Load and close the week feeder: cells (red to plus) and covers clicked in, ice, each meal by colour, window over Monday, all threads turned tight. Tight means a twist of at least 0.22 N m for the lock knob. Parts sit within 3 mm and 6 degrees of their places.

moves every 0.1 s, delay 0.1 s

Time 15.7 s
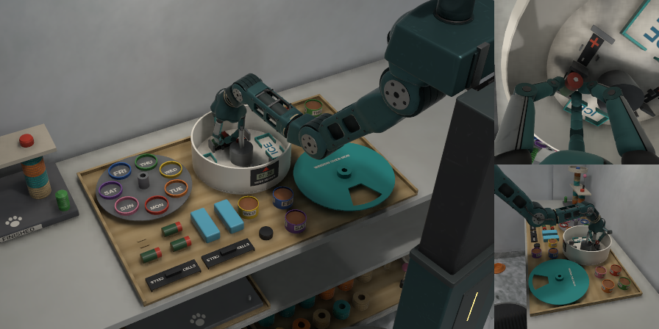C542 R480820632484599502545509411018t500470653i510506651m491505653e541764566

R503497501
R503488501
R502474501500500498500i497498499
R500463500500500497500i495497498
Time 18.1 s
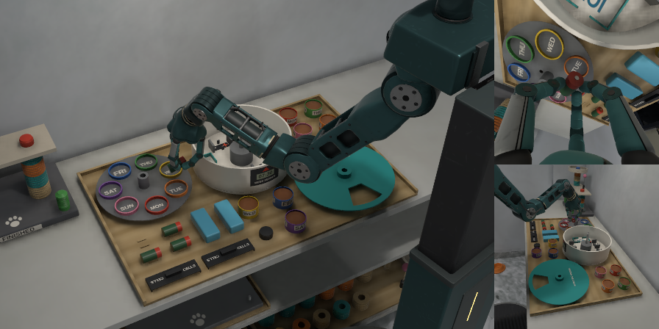C542 R449806581477597490545502411019t500471653i511507653m491505654e530766546

R470521449497500504500
R470520449496500505500
R470520450496501505500
R472518453497501505500
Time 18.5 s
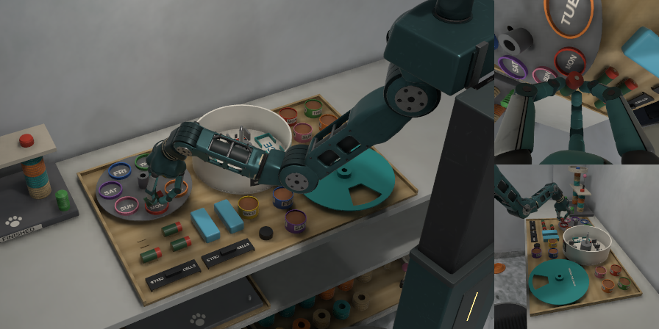C542 R438814562471595486545500411019t500471653i511507653m491505654e527766539

R475517458497500504500
R484515473
R492513487499500502500
R498508496
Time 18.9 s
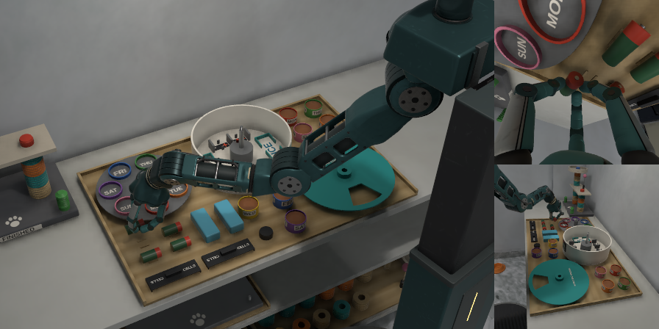C542 R428822546467593483545500410019t500471653i511507653m491505654e520762532

hold
hold
R500499500
R500500500
R500503500
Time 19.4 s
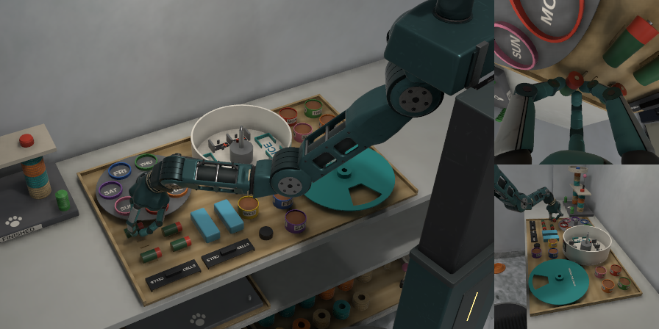C542 R428822546466593483544500410019t500471653i511507653m491505654e521762532

R500507501
R500507501
R500505501
hold
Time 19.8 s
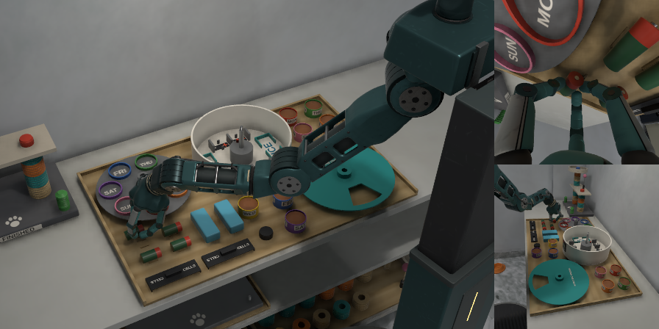C542 R428825546466593483545500410019t500471653i511507653m491505654e520761532

hold
hold
Rt500491499i496498498
Rt500493499
Rt500493498i497498499
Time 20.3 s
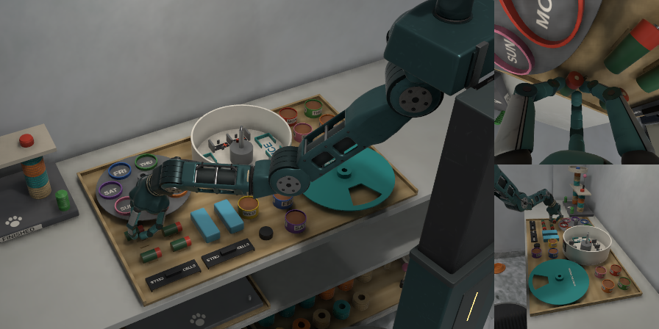C542 R428825546466593483544500410020t500467653i511506653m492505653e520761532

R501500500500500499500t500491499
Rt500495500
Rt500499501
hold
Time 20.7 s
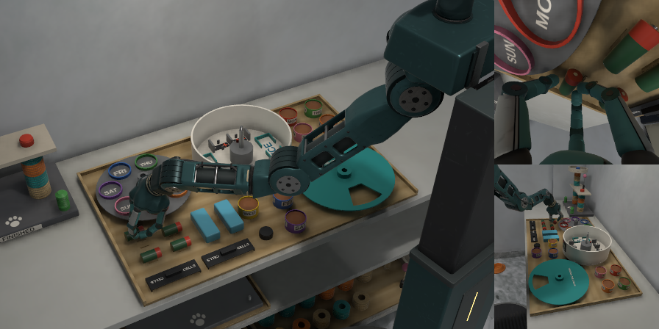C542 R428825546467593483544499410024t500459652i509505652m492504653e520761532

hold
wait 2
R500499499
R500498498
R501493498
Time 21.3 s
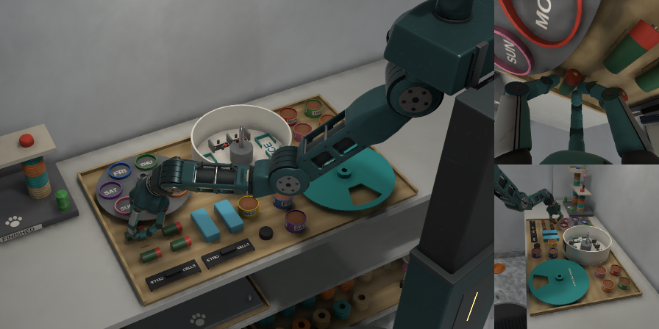C542 R428825546467593483544499410022t500461652i508505652m492504653e520761532

R501487499
R500484500
R500485501
R500489500
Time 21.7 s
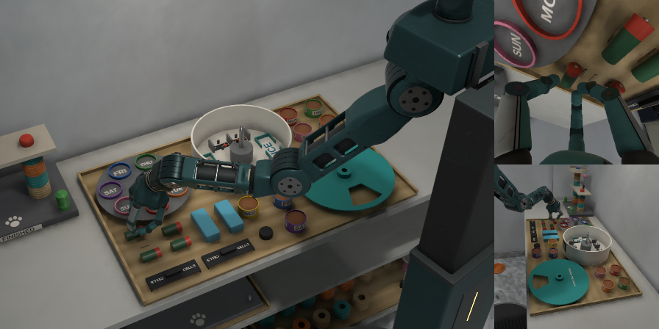C542 R428820545467593483544499410022t500461652i508505652m492504653e521762532

R500494500
R500497500
hold
hold
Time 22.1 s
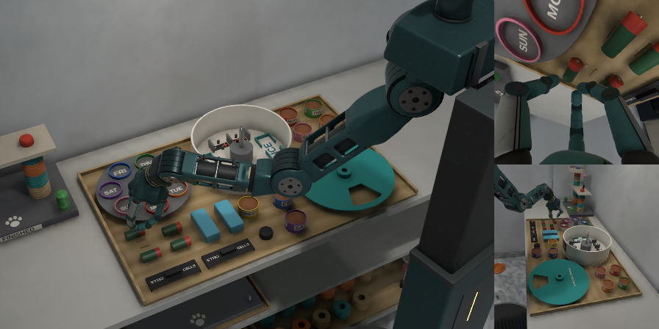C542 R428817545467593483544499410022t500461652i508505652m492504653e521762532

hold
R500502500505497498500
R499506499510493494500
R499512498514490491500
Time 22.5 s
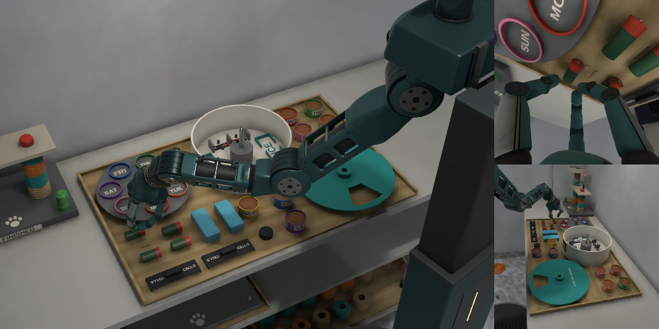C542 R428818546470594487547503412022t500461652i508505652m492504653e520762532

R500518498515489490500
R500519499510492493500
R500516500504496497500
R500511501
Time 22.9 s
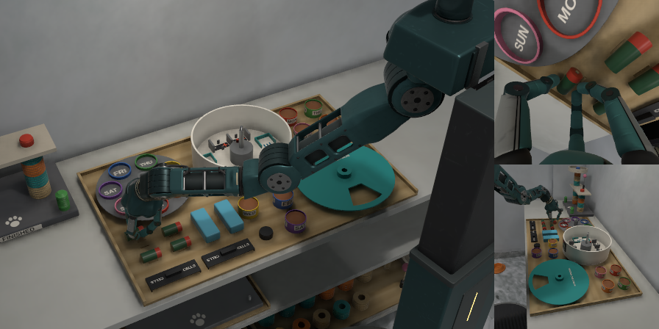C542 R428826545483599500560510420022t500461652i508505652m492504653e513755529

R499506501
hold
R500500501
hold
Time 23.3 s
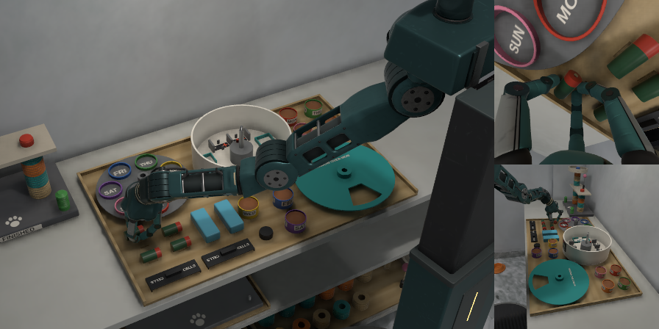C542 R428827546482598500560510420022t500461652i508505652m492504653e512754529

hold
Rt500502500
Rt500508501
hold
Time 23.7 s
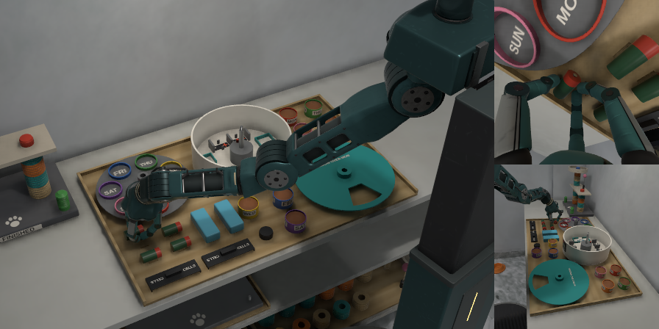C542 R428827546482598500560510420021t500463653i508505652m492504653e512754529

Rt500507501
Rt500508500i499499499
Rt500509500
hold
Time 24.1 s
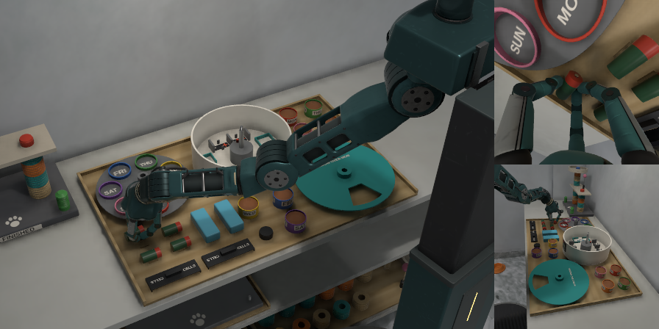C542 R428827546482598500559511420019t500467655i509505652m492504653e512754529

Ri498498499
hold
hold
R501494499
R501486501
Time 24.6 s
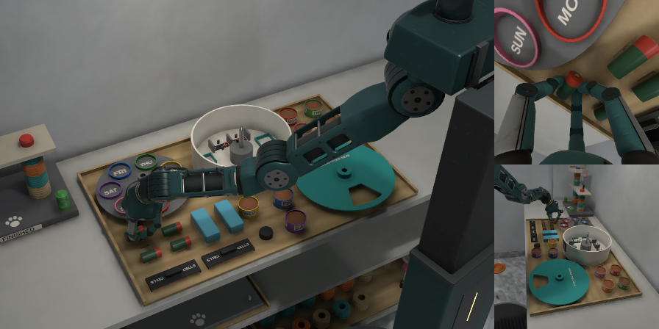C542 R428827546482598500559511420019t500467655i509505653m492504653e512754529

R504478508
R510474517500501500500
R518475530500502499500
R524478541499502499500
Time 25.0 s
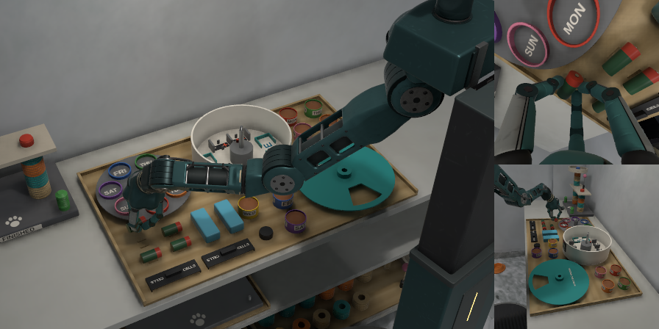C542 R431818551482598500559511420019t500468656i509505653m492505653e519760532

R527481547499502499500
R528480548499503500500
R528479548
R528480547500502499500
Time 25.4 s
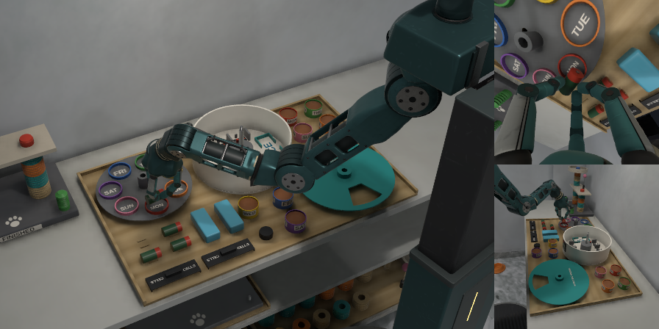C542 R443809571483598499556509417014t500473654i508505652m492504653e527765541

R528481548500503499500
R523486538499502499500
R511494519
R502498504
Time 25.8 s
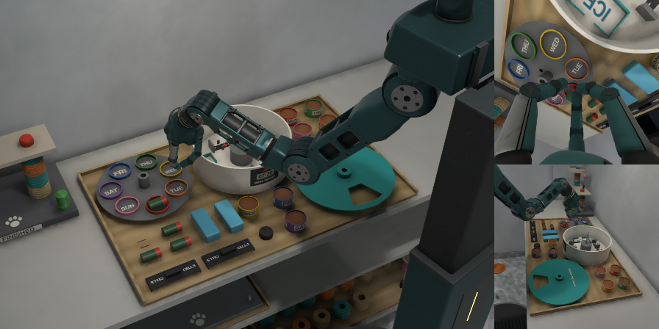C542 R454802589484599499554508416013t500475654i508504652m492504653e530766548

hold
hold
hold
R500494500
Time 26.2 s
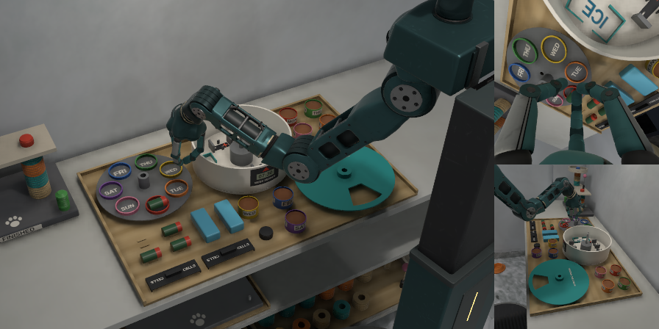C542 R454801589484599499554508416013t500475654i508504652m492504653e530766548

R499490499
R495495493500499499500
R490505486500499497500
R483515476501499495500
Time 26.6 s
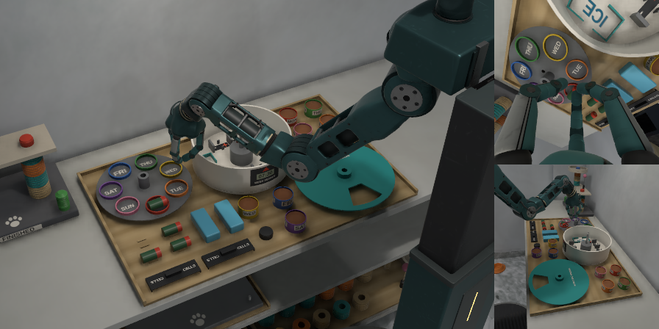C542 R453799587485599499554507416013t500475654i508504652m492504653e527764547

R478522467501498493500
R475524463501498492500
R477523465501498493500
R483517475500499495500
